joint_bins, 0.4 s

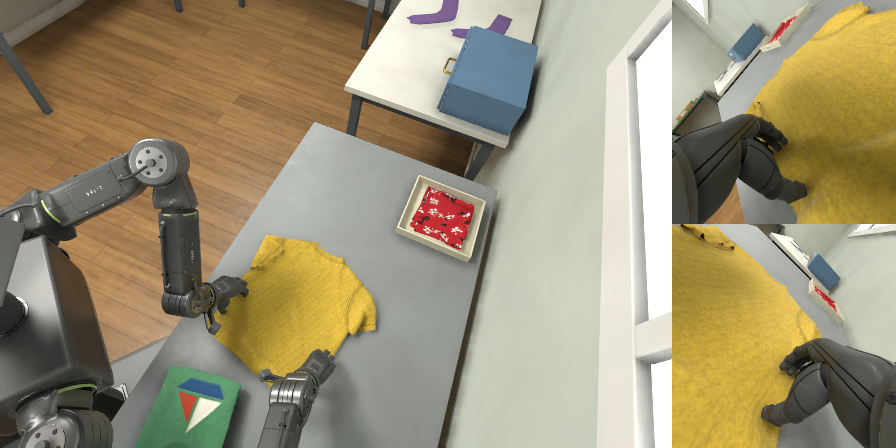R joints 99 71 -118 118 61 -38 35, 487 -255 818, 1 0 -100, 90 43 1, 50, tips 13 8 105, 18 70 105, 4 71 106, -11 71 102, -23 74 92. L joints 114 -1 -127 123 67 -77 148, 388 -7 818, 0 0 -100, -94 -33 0, 53, tips 13 -7 105, 17 -73 106, 3 -72 106, -11 -70 102, -23 -71 92. Torso joints 625. Base. Camera 353 -408 1797, 34 42 -84, 86 -50 10

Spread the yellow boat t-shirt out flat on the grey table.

125 127 128 126 126 130 129 114 128 134 127 128 125 127 128 125 127 128 123 128 128 122 128 121 130 129 126 124 123 126 116 129 120 127 128 134 127 128 132 127 128 131 128 128 132 128 129 128 128 128
